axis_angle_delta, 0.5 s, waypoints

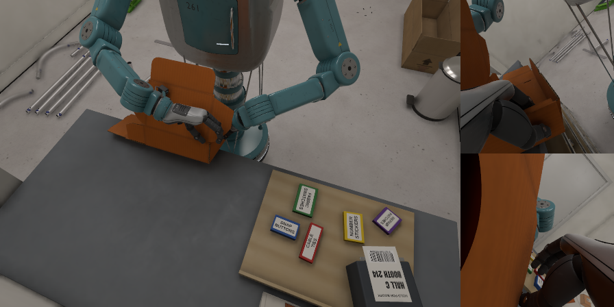R 477 136 896, 5 48 -88, -9 88 47, 42, tips 13 17 125, 22 75 125, 4 74 125. L 393 131 792, 0 -9 -100, -3 100 -9, 4, tips 18 -37 124, 20 -55 124, 5 -56 123. Base. Camera 855 351 1499, -49 -20 -85, -34 94 -3

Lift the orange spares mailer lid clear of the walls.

right position: 4.7 -5.5 1.8; rotation: 0.15 0.98 -0.13 9.4; gripper: 3.7; thumb: 0.5 0.5 -0.1; index: -0.1 0.0 0.0; middle: 0.0 0.0 0.0
left position: 0.5 -0.3 0.7; rotation: -0.13 -0.99 0.04 0.3; gripper: 0.0; thumb: 0.3 -3.7 -2.1; index: 0.0 2.1 -1.1; middle: 0.0 0.7 -0.3
